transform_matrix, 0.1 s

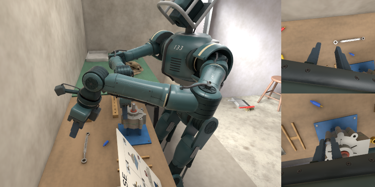R 404 106 138, -2 0 -100, -18 -98 0, 15. L 615 254 221, 35 -23 -91, -53 -85 1, 38. Base. Camera 606 782 598, -34 -83 -44, -93 37 2
right matrix: 0.983 -0.181 -0.016 0.404 -0.181 -0.983 0.000 0.106 -0.015 0.003 -1.000 0.138; gripper: 0.015
left matrix: 0.772 -0.532 0.349 0.615 -0.481 -0.847 -0.227 0.254 0.416 0.007 -0.909 0.221; gripper: 0.038
base: 0.000 0.000 0.000

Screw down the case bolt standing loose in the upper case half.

right matrix: 0.953 0.302 -0.011 0.403 0.302 -0.953 0.001 0.107 -0.010 -0.005 -1.000 0.138
